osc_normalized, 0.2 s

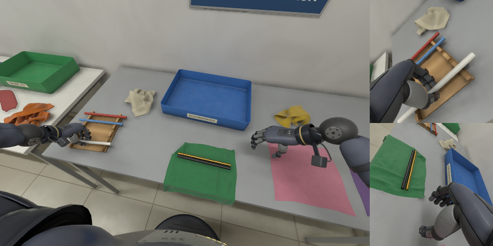R 442 -241 122, 0 0 -100, 38 92 0, 60, tips 15 9 124, 21 84 125, 4 84 125, -13 84 121, -28 87 109. L 396 524 48, 0 0 -100, -99 11 0, 8, tips 16 -33 124, 21 -57 125, 5 -55 125, -13 -52 122, -28 -53 109. Base. Head 10 52. Camera 124 14 641, 60 11 -79, 17 -98 0

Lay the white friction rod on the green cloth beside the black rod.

[0.000, 0.000, 0.000, 0.000, 0.000, 0.000, -0.25, 0.000, 0.000, 0.000, 0.000, 0.000, 0.000, 0.000, 0.000, 0.000, 0.000, 0.000, 0.000, 0.000, 0.000, 0.000, -0.010, -0.063, 0.089, 0.012, 0.004, 0.012, 1.00, 0.000, 0.000, 0.000, 0.000, 0.000, 0.000, 0.000, 0.000, 0.000, 0.000, 0.000, 0.000, 0.000, 0.000, 0.000, 0.000, 0.000, 0.000, 0.000, 0.000]
